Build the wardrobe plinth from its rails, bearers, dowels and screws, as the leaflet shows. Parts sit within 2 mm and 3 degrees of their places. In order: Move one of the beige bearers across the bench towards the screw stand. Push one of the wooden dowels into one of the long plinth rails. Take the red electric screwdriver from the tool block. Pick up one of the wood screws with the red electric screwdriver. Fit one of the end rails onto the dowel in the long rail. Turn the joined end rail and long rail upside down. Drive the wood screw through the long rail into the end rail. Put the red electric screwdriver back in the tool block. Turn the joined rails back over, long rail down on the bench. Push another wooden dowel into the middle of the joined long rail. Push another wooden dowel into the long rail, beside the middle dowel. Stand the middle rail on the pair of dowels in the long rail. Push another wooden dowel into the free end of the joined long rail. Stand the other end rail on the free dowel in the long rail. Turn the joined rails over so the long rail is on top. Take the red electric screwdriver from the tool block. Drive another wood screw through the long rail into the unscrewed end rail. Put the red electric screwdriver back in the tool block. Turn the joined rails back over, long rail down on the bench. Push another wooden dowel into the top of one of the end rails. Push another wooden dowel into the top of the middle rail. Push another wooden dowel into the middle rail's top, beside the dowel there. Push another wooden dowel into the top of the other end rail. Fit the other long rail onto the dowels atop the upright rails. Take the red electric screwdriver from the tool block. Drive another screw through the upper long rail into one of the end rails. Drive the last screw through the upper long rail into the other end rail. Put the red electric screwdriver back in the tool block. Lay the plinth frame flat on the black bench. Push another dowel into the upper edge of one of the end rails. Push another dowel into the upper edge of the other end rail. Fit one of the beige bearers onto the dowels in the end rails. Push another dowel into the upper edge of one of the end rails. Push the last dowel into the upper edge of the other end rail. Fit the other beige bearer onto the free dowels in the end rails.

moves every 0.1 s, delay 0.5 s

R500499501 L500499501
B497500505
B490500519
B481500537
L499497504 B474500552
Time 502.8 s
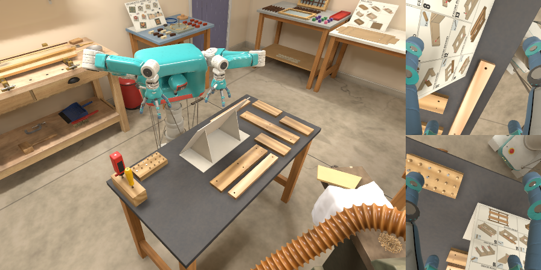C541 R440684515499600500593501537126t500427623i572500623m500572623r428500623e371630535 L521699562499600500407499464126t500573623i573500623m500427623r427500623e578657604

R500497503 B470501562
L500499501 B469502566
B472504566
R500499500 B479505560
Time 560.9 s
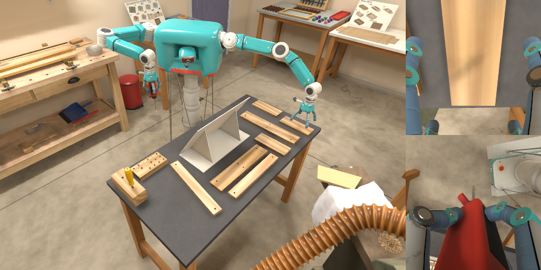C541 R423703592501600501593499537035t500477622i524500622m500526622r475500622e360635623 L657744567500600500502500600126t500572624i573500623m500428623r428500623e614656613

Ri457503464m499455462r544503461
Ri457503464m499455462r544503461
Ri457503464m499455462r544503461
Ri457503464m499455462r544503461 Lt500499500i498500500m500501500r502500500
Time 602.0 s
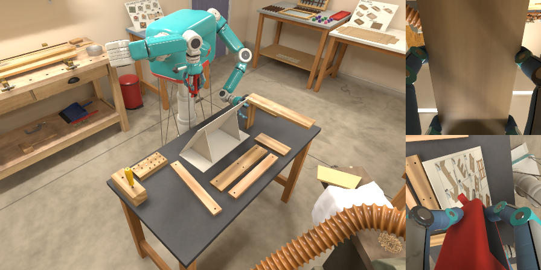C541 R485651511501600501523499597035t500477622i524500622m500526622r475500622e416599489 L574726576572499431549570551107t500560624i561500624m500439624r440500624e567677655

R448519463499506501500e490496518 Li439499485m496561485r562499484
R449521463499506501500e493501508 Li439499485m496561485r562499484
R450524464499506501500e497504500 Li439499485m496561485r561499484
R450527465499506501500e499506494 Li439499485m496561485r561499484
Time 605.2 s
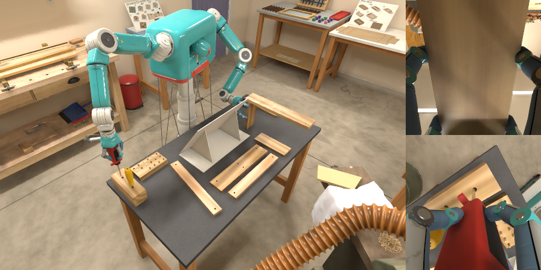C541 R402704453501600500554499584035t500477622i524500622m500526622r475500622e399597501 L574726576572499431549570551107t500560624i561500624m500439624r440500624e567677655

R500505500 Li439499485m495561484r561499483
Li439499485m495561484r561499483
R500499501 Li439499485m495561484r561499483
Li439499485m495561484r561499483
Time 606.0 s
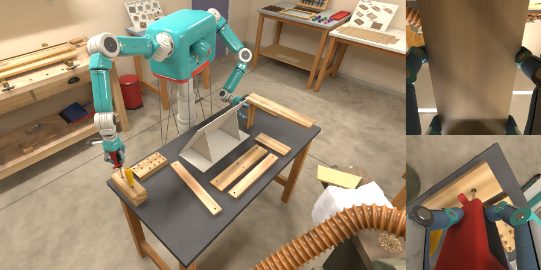C541 R403709453501600501554499584035t500477622i524500622m500526622r475500622e401599498 L574726576572499431549570551107t500560624i561500624m500439624r440500624e567677655

R501517499 Li439499486m495561485r561499484
R500517500 Li439499486m495561485r561499484
R500516501 Li439499486m495561485r561499484
R500513500 Li439499486m495561485r561499484
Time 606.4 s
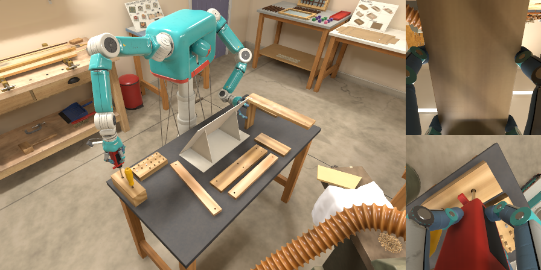C541 R402711453501600501554499584035t500477622i524500622m500526622r475500622e402600497 L574726576572499431549570551107t500560624i561500624m500439624r440500624e567677655

R500509500 Li439499486m495561485r561499484
R500506500 Li439499486m495561485r561499484
Li439499486m495561485r561499484
Li439499486m495561485r561499484
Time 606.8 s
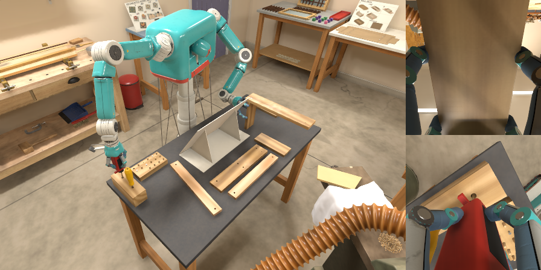C541 R403718453501600501554498584035t500477622i524500622m500525622r475500622e405604493 L574726576572499431549570551107t500560624i561500624m500439624r440500624e567677655

Li439499486m495561485r561499484
Li439499486m495561485r561499484
L499501502i440499486m495561485r561499484
L499493501i440499486m495561485r561499484
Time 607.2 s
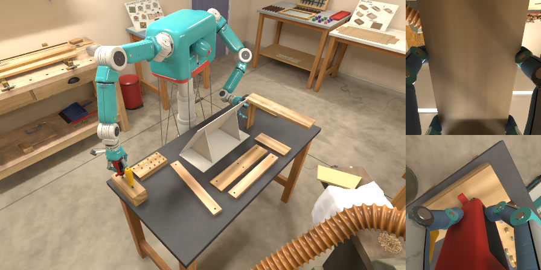C541 R403722453501600501554498584035t500477622i524500622m500526622r475500622e408608490 L574726576572499431549570551107t500560624i561500624m500439624r440500624e567677655

L499485501499500499500i440499486m495561485r561499484
L499477500i439499486m495561485r561499484
L499478500i440499486m495561485r561499484
L499487500i440499486m495561485r561499484
Li440499486m495561485r561499484
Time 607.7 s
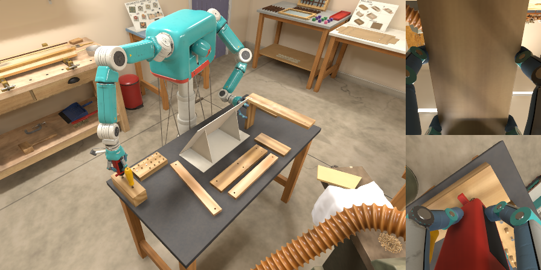C541 R403723453501600501554498584035t500477622i524500622m500526622r475500622e408608490 L574726577572501431549570551107t500560624i561500624m500439624r440500624e568677656

L500497501i440499486m495561485r561499484
Li440499486m495561485r561499484
Li440499486m495561485r561499484
Li440499486m495561485r561499484e495510510
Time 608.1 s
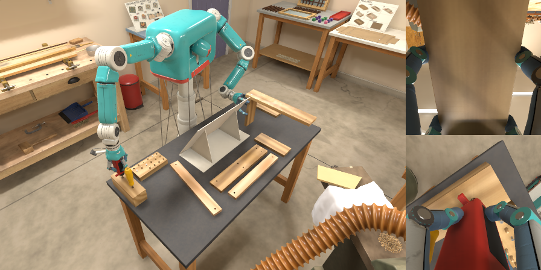C541 R403723453501600501554498584035t500477622i524500622m500526622r475500622e408608490 L574719576572501431549570552107t500560624i561500624m500439624r440500624e571673657

Li440499486m495561485r561499484e490519520
Li440499486m495561485r561499484e487522524
Li440499486m495561485r561499484e484522523
Li440499486m495561485r561499484e482522522
Li440499486m495561485r561499484e480521521
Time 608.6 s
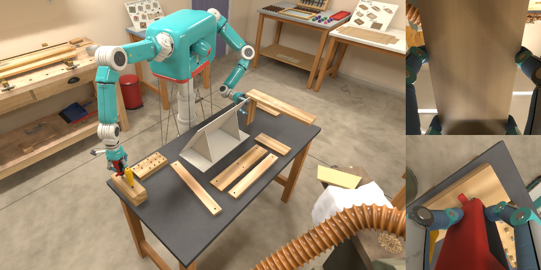C541 R403723453501600501554498584035t500477622i524500622m500526622r475500622e408608490 L574719576572501431549571551107t500560624i561500624m500439624r440500624e571675659

L499498501i440499486m495561485r561499484e483516515
Li440499486m495561485r561499484e491507507
Li440499486m495561485r561499484
L500497500i440499486m495561485r561499484
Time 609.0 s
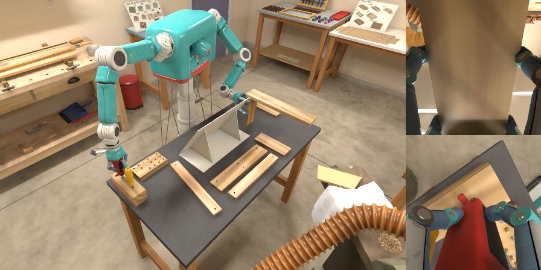C541 R403723453501600501554498584035t500477622i524500622m500526622r475500622e408608490 L574719576572501431549571552107t500560624i561500624m500439624r440500624e565684669

Li440499486m495561485r561499484
R499500501t500529481i459501469m499458468r541501468 Li440499486m495561485r561499484
R499499501t500514494i478500490m499477490r522500490 L499490501500501494500i440499486m495561485r561499484
Rt500499500i500500501m500500501r500500501 L499479502502502488500i440499486m495561485r561499484
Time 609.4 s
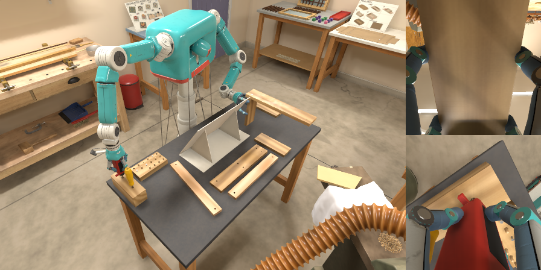C541 R403723453501600501554498584035t500477622i524500622m500526622r475500622e408608490 L574719577572501431549571552107t500560624i561500624m500439624r440500624e561688673

R500498500t500498500i501500500m500501500r499500500 L498467502505503482500i440499486m495561485r561499484
Rt500498499i502500499m500502499r498500499 L498458502507504478500i440499486m495561485r561499484
Rt500497499i503500499m500503499r497500499 L498453503507504475500i440499486m495561485r561499484e523479504
R499498501t500492501i508500500m500507500r492500500 L498453504507504473500i440499486m495561485r561499484e524476503
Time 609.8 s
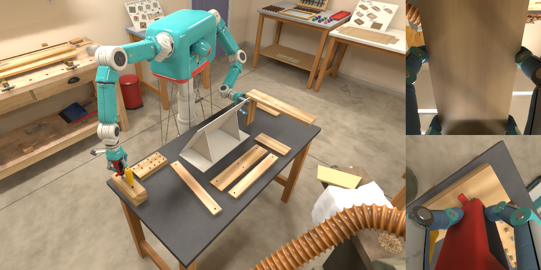C541 R403722453501600501554498584036t500476622i524500622m500526623r475500623e408608490 L574718577572500430550569552107t500560624i561500624m500439624r440500624e561687674

R499490501i508500500m500507500 L497458504507504473500i440499486m495561485r561499484e521477503
R499479501t500494501 L496464504506504473500i440499486m495561485r561499484e518478504
R499464501i503500500e484476517 L495470505506504473500i440499486m495561485r561499484e516479504
R500450501 L495474505506504473500i440499486m495561485r561499484e514480504
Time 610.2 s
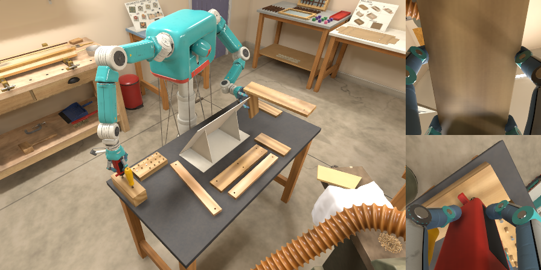C541 R403722453501600501554498584042t500473622i527500623m500529623r472500623e408607490 L573704577567491426567549555108t500560624i561500624m500439624r440500624e566683676

R499442501 L494478506505504473500i440499486m495561485r561499484e512481504
R500442500500500499500 L493482506504504473500i440499486m495561485r561499484e511482504
R499452501 L493485507503504474500i439499486m495561485r561499484e510483504
R500465501 L492487507503504474500i439499486m495561485r561499484e509483504
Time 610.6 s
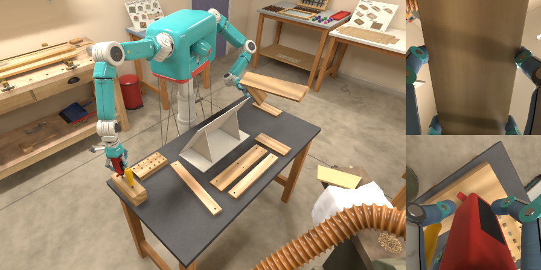C541 R403716453501600501554498584056t500465623i535500623m500535623r465500623e406604493 L572688579555477420583512554108t500560624i561500624m500439624r440500624e576672677

R500479500 L492490508503504473500i439499486m495561485r561499484e508484504
L492493509502504473500i440499486m495561485r561499484e507485504
L492496510501504474500i440499486m495561485r561499484e505487504
R499499500 L491498510501504474500i439499486m495561485r561499484e504488504
